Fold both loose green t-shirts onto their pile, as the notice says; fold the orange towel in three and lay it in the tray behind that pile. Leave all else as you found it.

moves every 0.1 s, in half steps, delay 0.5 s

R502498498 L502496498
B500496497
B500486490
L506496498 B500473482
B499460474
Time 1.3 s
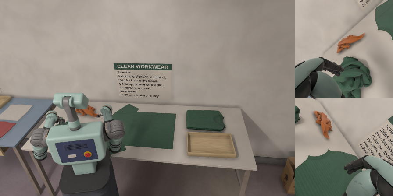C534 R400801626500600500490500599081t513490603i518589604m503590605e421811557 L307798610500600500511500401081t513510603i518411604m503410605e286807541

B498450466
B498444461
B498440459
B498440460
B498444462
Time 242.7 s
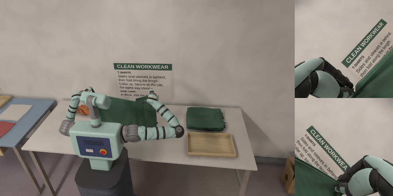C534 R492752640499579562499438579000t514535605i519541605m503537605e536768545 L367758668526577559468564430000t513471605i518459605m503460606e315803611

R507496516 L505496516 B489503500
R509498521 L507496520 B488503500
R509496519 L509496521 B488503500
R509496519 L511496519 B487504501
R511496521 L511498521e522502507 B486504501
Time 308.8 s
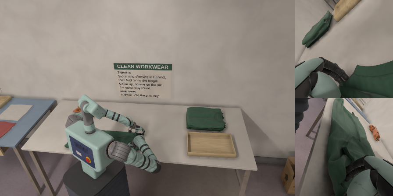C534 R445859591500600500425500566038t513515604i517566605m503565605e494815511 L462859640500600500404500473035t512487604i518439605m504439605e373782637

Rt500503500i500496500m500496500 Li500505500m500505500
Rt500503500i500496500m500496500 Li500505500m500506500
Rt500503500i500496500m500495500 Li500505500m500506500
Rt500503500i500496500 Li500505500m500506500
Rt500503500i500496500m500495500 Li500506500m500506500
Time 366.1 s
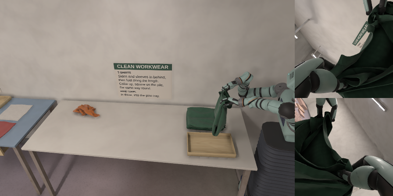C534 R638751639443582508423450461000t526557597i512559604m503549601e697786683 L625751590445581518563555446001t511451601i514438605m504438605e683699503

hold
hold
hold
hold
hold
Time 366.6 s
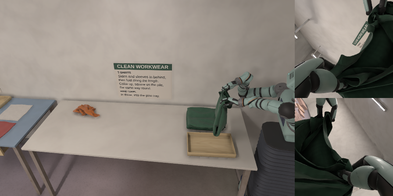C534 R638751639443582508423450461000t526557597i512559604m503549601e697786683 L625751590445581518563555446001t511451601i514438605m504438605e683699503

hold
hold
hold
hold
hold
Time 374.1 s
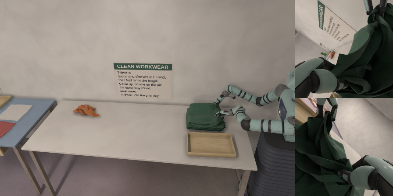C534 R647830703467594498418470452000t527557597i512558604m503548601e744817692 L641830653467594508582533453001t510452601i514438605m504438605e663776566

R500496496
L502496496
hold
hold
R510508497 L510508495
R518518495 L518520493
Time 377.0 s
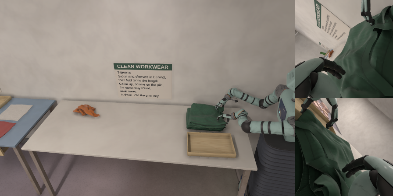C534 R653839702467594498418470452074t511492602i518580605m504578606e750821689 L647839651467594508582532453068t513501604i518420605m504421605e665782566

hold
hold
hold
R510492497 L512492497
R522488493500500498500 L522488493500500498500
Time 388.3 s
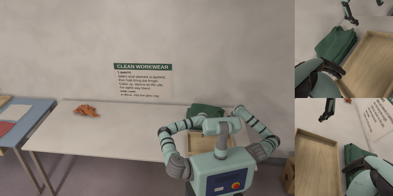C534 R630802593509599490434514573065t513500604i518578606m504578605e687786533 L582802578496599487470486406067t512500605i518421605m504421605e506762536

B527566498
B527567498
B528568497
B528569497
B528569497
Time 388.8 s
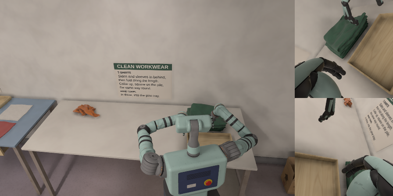C534 R595802599509599490434514574065t513500604i518578606m504578605e651786538 L547802584496599487469486406067t512500605i518421605m504421605e470762543

B528568497
B528568497
B527567497
B527566497
B526565497
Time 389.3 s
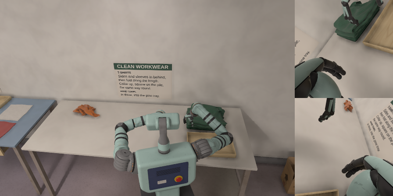C534 R556802606509599490435514575065t513500604i518578606m504578605e612786544 L508802592495599487468486406067t512500605i518421605m504421605e431762552

B526563497
B525561498
B524560498
B523557498
B522555498
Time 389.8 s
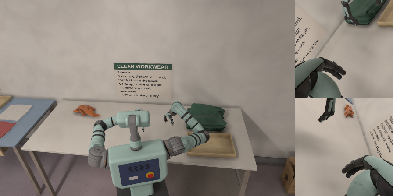C534 R519802613509599490436514576065t513500604i518578606m504578605e574786551 L470802600495599487466486407067t512500605i518421605m504421605e393762561

B521552498
B520549497
B519545498
B517542498
B515539498
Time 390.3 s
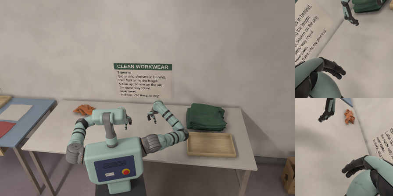C534 R489802619509599489437514576065t513500604i518578606m504578605e546786556 L440802606495599487466486407067t512500605i518421605m504421605e366762567

B514535499
B513531499
B511527499
B509523499
B507518499
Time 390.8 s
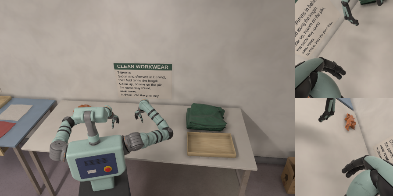C534 R463802625509599489437514577065t513500604i518578606m504578605e519786561 L414802612495599487465486407067t512500605i518421605m504421605e339762574

B506514499
B504510499
B502505500
hold
hold
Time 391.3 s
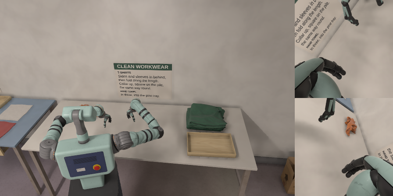C534 R446802628509599489438514577065t513500604i518578606m504578605e500786565 L397802616495599487465486407067t512500605i518421605m504421605e320762579

B500500500
B503504500
B508511500
B514518500
B519526500
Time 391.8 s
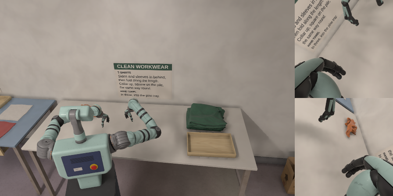C534 R444802629509599489438514577065t513500604i518578606m504578605e497786566 L395802617495599487465486408067t512500605i518421605m504421605e317762579

B524534501
B529540501
B534545500
B536549500
B538552501
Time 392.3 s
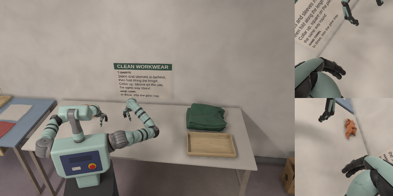C534 R436802633509599489438514577065t513500604i518578606m504578605e488786571 L387802621495599487465486407067t512500605i518421605m504421605e308762584

B540553501
B540554501
B539553501
B537551501
B535548500
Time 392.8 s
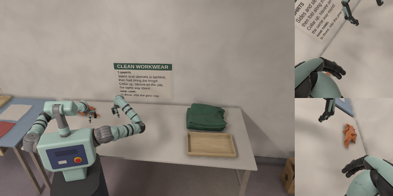C534 R410802646509599489437514577065t513500604i518578606m504578605e467786582 L362802634495599487465486407067t512500605i518421605m504421605e287762594

B532543500
B528537501
B522531501
B517524500
B512516500
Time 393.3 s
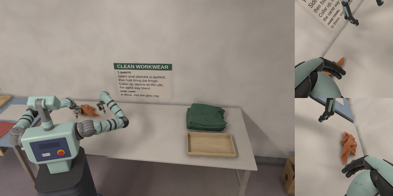C534 R375802664509599489437514577065t513500604i518578606m504578605e430786601 L326802652495599487465486407067t512500605i518421605m504421605e249762614

B506507500
hold
hold
hold
hold
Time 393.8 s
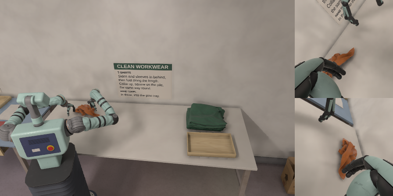C534 R358802673510599489437514576065t513500604i518578606m504578605e414786609 L309802660495599487465486407067t512500605i518421605m504421605e233762622

hold
hold
hold
hold
hold
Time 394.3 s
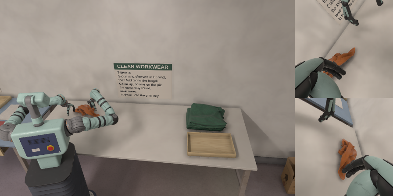C534 R358802673509599490437514576065t513500604i518578606m504578605e412786611 L310802660495599487465486407067t512500605i518421605m504421605e231762623

R501516514506504502500t500502500m500499500 L465496486506500498500t500499500i500501500m500501500
R500536530510508507500t500508500i500495500m500493500 L427498478510500497500t500494500i500507500m500507500
R498544534512510507500t500513500i500489500m500488500 L413498475512498495500t500492500i500506500
R500544534514510507500t500513500i500489500m500488500 L415498473512498495500t501489500i500507500m500504500
R504544534514510507500t500505500i500490500m500495500 L419498474512500497500t500499500i500502500m500501500
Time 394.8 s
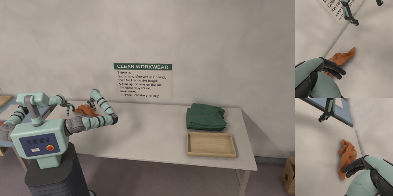C534 R358802673509599489437514576065t513500604i518578606m504578605e412786610 L309802661495599487465486407067t512500605i518421605m504421605e231762623

R506544536514512507500t500503500i500496500m500495500 L419496474512500497500t500497500i500504500m500505500
R506546536514512507500t500499500i500499500m500499500e468546490 L419496474512498497500t500489499i500508500
R504544534512510507500t500510499i500494499m500495499e466544492 L417498473510498495500t502472495i500518498m500510499
R502544534512510507500t500501500i500498500m500499500e470536492 L415500473510498495500t500499500i500501500m500501500
R502544536514510507500t500506499i500495499m500497499 L417500473512498497500t500508500i500495500
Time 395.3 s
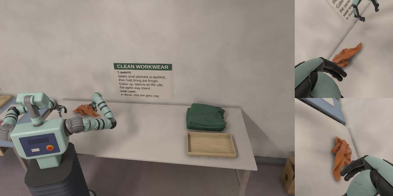C534 R358814683502600499443502582041t513513604i518567606m504566605e407798608 L289802655500600499466499406051t513491605i518429605m504427605e208764616

R502544536514510507500t500498500i500501500m500501500 L419498476512500497500t499514502
R502542532514510507500 L425498476512500497500
R503526518 L455498484t500503500
L484498493
R502498500502502500500
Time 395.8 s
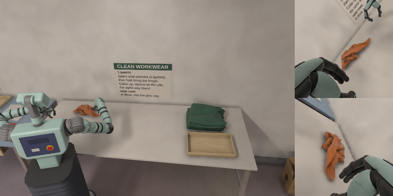C534 R360827694495599509452489587033t513517604i518562605m504563605e399808606 L267802649504599511467512406035t513482604i518436605m504433605e186767599

hold
hold
hold
hold
hold
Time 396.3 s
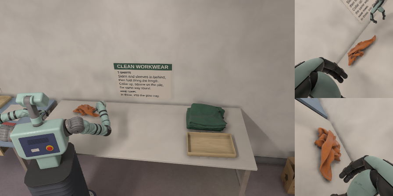C534 R360833699492599515457483588034t513516604i518563605m504563605e396811605 L256802646506598517468517407045t513489604i518432605m504432605e177767588

R500496498
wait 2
R489510513
R480526531t500509499i500494499m500497499
R476534537t500501500i500498500m500498500
R474534537t500507499i500495499m500497500
R474532537t501516496i500490498m500494499
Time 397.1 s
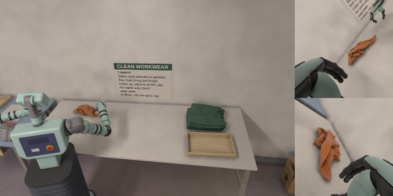C534 R360833699492598516457483589035t513516604i518563605m504563605e396811605 L256802646506599516468517407045t513490604i518432605m504432605e177767588

R476532537t500501500i500499500m499500500
R476532537t500494501i500504501
R476530533m500502501
R485518519
hold
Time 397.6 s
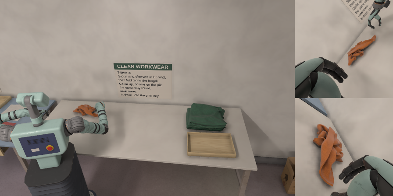C534 R354841708492599515457483589026t513521604i518558605m504561605e389811610 L256802646506599516468517407045t513490604i518432605m504432605e177767588

hold
hold
hold
hold
R500498500
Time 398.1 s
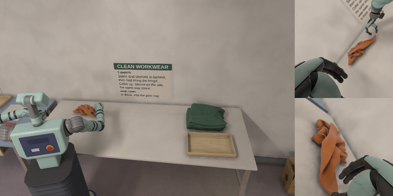C534 R349849716492599515457483589029t513519604i518560605m504560605e379809618 L256802646506599516468517407045t513490604i518432605m504432605e177767588

hold
R500498498
hold
hold
hold
R502510502
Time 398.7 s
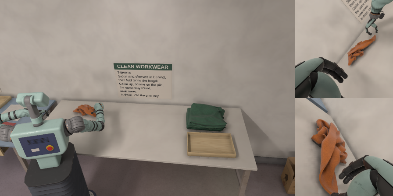C534 R349849716492598516457483589029t513518604i518560605m504560605e379809618 L256802646506599516468517407045t513490604i518432605m504432605e177767588

R502522506
R502528506
R500526506
R500518502
R502512498
R500510496
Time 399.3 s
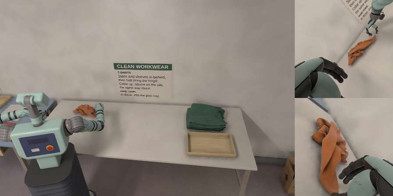C534 R350851717492598516457483589029t513518604i518560605m504560605e379809618 L256802646506599516468517407045t513490604i518432605m504432605e177767588

R500510498
R500504498
hold
hold
Rt500499501
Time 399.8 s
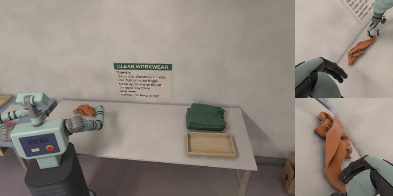C534 R350858718492598516457483589029t513518604i518560605m504560605e376808620 L256802646506599516468517407045t513490604i518432605m504432605e177767588

hold
Rt500504501i500496500m500495500
hold
Rt500505500i500496500m500495500
Rt500506499i500495500m500495500
Rt500506499m500495500
Rt500505500i500495500m500495500
Ri500495500m500495500
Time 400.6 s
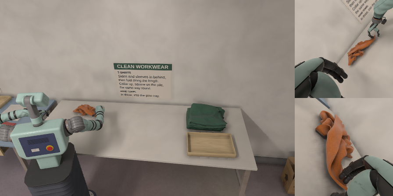C534 R350859718493598516457483589026t513519605i518559605m504558605e375808620 L256802646506598516468517407045t513490604i518432605m504432605e177767588

Rt500503500i500495500m500495500
Rt500505500i500495500m500495500
Rt500505500i500495500m500495500
Rt500505500i500495500m500495500
Rt500505500i500494500m500495500
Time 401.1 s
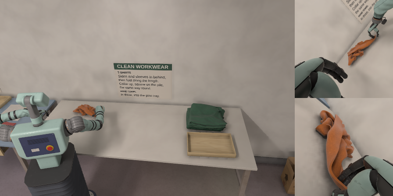C534 R350859718493598516457483589013t513526604i518552605m504551605e375808620 L256802646506599516468517407045t513490604i518432605m504432605e177767588

Rt500506500i500494499m500494500
Rt500507499i500493498m500494499
Rt501511497i499493498m500496498
Rt503528488i498482492m501490494
Rt505540476i496474485m501485491
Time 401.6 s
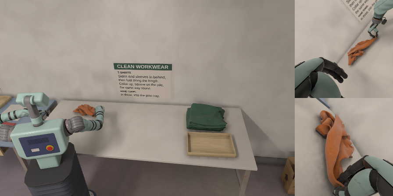C534 R350859718492598516457483589002t513531605i518546606m504544606e375808620 L256802646506599516468517407045t513490604i518432605m504432605e177767588

Rt507544471i496471482m501484490
hold
hold
Rm501484490
R500492496
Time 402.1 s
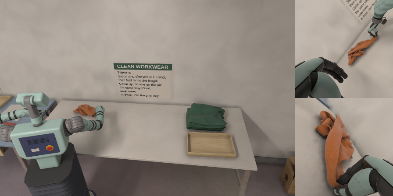C534 R350859718492598516457482588000t513533605i518542605m504541606e375808620 L256802646506599516468517407045t513490604i518432605m504432605e177767588

R500480496
R500470494
R500466494
R500464494
R498464494
R498474494
R500486496
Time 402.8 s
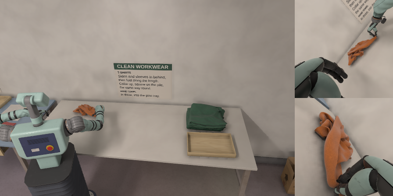C534 R350856718493598516457483589000t513533605i518542605m503541606e376808620 L256802646506599516468517407045t513490604i518432605m504432605e177767588

hold
hold
hold
R488468495502502500500 L494494498
R476440495504502502500 L488490499
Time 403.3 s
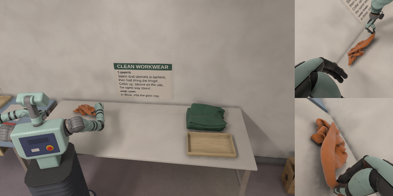C534 R349849717493598516457483589000t513533605i518542605m503541606e379808619 L256802646506599516468517407045t513490604i518432605m504432605e177767588

R470430492506502502500 L486488499
R470430492506502502500 L486488499
R470430492504502502500 L486488501
R470430494504502502500 L488488501
R470430494506502502500e485494511 L488488501
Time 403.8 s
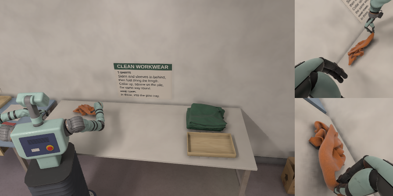C534 R347843717492598517458481589000t513533605i518542605m503541606e380808618 L255801646506598516468517407045t513490604i518432605m504432605e176766587

R470430494506504504500 L488488499
R472430492504504504500 L486488499
R472430490504502502500 L486488499500498498500
R469426486506502502500 L488488501501492486500
R467424482508502502500 L486486503501488476500
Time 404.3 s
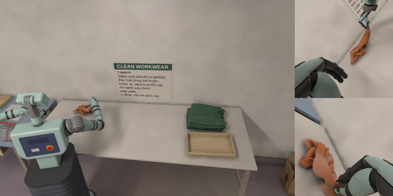C534 R339824715491597522460476588000t513533605i518542605m503541606e379807620 L251799647506599516468517407045t513490604i518432605m504432605e174763585

R467422480508502502500 L486486501502486472500
R467422480506504502500 L486486501502484470500
R467422480506504502500 L488488501502484470500
R467422478508502502500 L488488503502484472500
R469422478508502502500 L488488503502484472500
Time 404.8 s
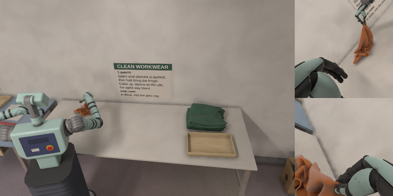C534 R331807713489596527463471588000t513533605i518542605m503541606e376805623 L248796647512598517473520406045t513490604i518432605m504432605e172762581

R469422480508502504500t507542472 L488488503502484470500
R467422480508502504500 L488488501504484470500
R467422478506504502500 L488488501504484470500
R469422478506504502500 L488488501502484472500
R469422478508502502500 L490490501502484472500
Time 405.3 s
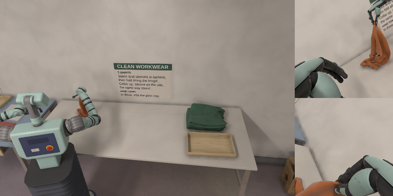C534 R321784708488593535467463587000t512533605i518542605m503541606e370799629 L245793649538590522495526403045t513490604i518432605m504432605e168764571

R473424473508502502500 L494490502502486472500
R480426467508502502500 L496490502501486474500
R484426465508502502500 L498490502501486476500
R486428463508502502500 L498490500501486476500
R484426463508502502500 L498490500501486474500
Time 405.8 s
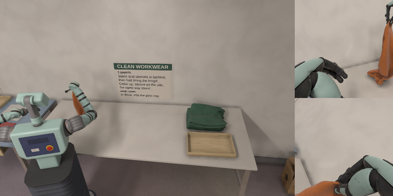C534 R312763703486590541470457585000t512533605i518542605m503541606e362790635 L242790650557576531517525405045t513490604i518432605m504432605e167767563

R484426463508502504500 L498490500503486474500
R484426463508502502500 L500490500503488476500
R484426463508502502500 L500490500501488476500
R484428463508502502500 L500490500501486474500
R484428463508502502500 L500490500501486474500
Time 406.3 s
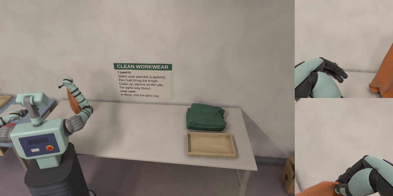C534 R307746695485587547472451582000t512533605i518542605m503541606e356782638 L241788651568562539534520408045t513490604i518432605m504432605e167773560

R484426463508502502500 L500490500501486476500
R484426463508502502500 L500490500501486476500
R484428465508502502500 L500490500501486476500
R488432467506502502500 L502490500501488476500
R493456478504502502500 L502494500501492486500
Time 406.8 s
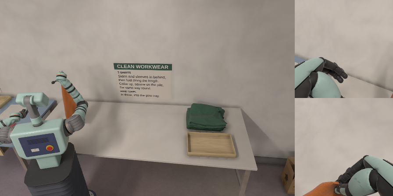C534 R301724685484583554476444579000t512533605i518541605m503541606e345767641 L240785652576541550550510414045t513490604i518432605m504432605e170787557

hold
hold
R506498498
hold
hold
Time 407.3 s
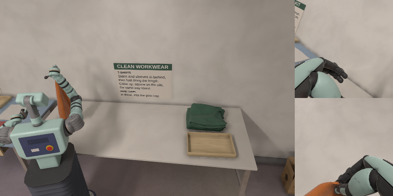C534 R297708677483579559478439576000t512533605i518541605m503541606e337755640 L239783653577526558560500420045t513490604i518432605m504432605e175797556

L504496496
R504496494 L506494496
hold
hold
L504498498
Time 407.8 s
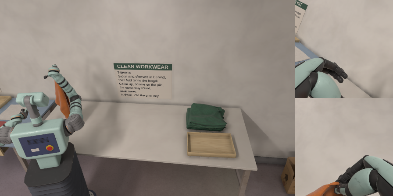C534 R297707677483579559478439576000t512533605i518541605m503541606e336754640 L239783653577525559561500421045t513490604i518432605m504432605e175798556

hold
hold
hold
hold
hold
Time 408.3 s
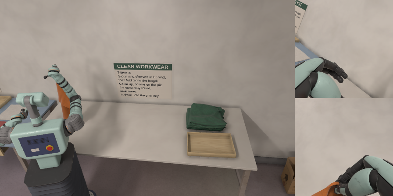C534 R297707677483579559478439576000t512533605i518541605m503541606e336754640 L240782653577525559561500421045t513490604i518432605m504432605e175798556

hold
hold
hold
hold
hold
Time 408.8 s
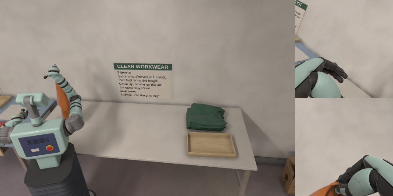C534 R297707677483579559478439576000t512533605i518541605m503541606e336754640 L240782653577525559561500421045t513490604i518432605m504432605e176798556

hold
hold
hold
hold
hold
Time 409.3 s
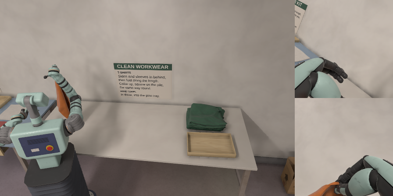C534 R297707677483579559478439576000t512533605i518541605m503541606e336754640 L240782653577525559561500421045t513490604i518432605m504432605e176798556

hold
hold
hold
hold
hold
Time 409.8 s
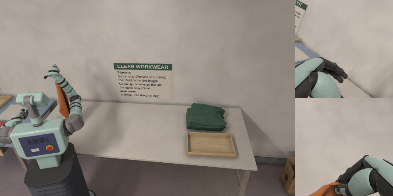C534 R297707677483579559478439576000t512533605i518541605m503541606e336754640 L240782653577525559561500421045t513490604i518432605m504432605e176798556

hold
hold
hold
hold
hold
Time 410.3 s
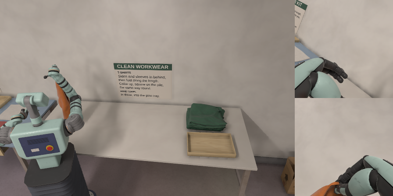C534 R297707677483579559478439576000t512533605i518541605m503541606e336754640 L240782653577525559561500421045t513490604i518432605m504432605e176798556

hold
hold
hold
hold
hold
